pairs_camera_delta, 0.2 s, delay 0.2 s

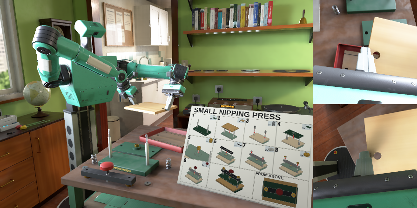R -120 -3 1416, 37 70 61, 76 15 -64, 0. L 57 19 1253, -32 91 -27, -75 -7 66, 0. Base. Camera 483, -3 -98 -21

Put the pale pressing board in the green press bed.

R: position x=+11 y=-2 z=-14 rotation rx=-1.2 ry=+2.2 rz=-1.7 | L: position x=-13 y=+1 z=+7 rotation rx=+2.0 ry=+1.3 rz=+2.1 grip=+1 | base forward=+41 left=-124 turn_left=+4.5
